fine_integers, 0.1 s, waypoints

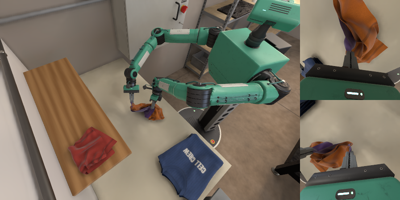R 711 -133 905, 14 52 -84, 97 -26 0, 3. L 572 -53 886, 26 28 -92, -62 -69 -38, 2. Base. Camera 818 473 1776, -22 -54 -81, -95 31 5
71136,-13335,90494,-21612,-16622,-6276,254,57225,-5283,88553,-25868,9893,-1996,190,0,0,0

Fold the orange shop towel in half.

71128,-13394,90556,-21638,-16531,-6264,51,56101,-5935,88500,-25970,9928,-1941,0,40,4,-3
